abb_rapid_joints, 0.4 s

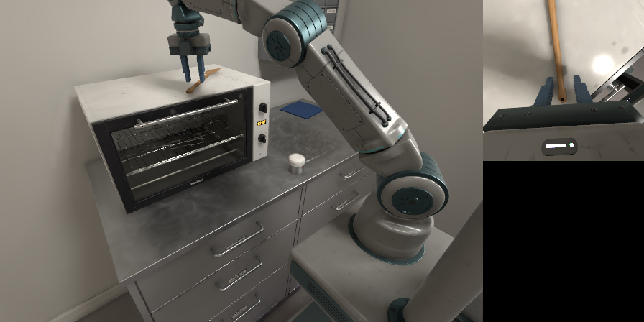R joints -31 40 -30 45 15 95 55, 651 180 1254, 6 -6 -100, -71 -70 0, 35. Torso joints 574. Camera -58 503 1444, 69 -48 -55, -58 -81 -2
MoveAbsJ [-30.8,40.5,-29.8,45.0,14.7,95.3,55.1], vmax, fine, tool0;
g_MoveTo 34.6;
Set_torso [574.1];

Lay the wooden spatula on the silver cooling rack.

MoveAbsJ [-31.6,40.7,-29.7,48.4,14.4,91.5,55.3], vmax, fine, tool0;
g_MoveTo 31.6;
